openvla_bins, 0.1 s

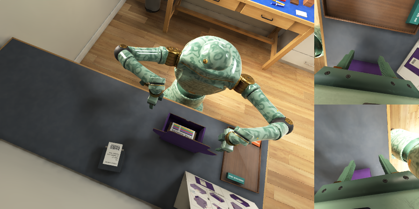R -19 -17 941, -9 39 92, 37 -84 40, 70. L 354 220 900, -11 38 92, -36 85 -39, 71. Base. Camera 1780, 10 -38 -92

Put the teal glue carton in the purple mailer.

128 128 128 128 128 128 163 144 145 124 127 126 127 152 128 128 128
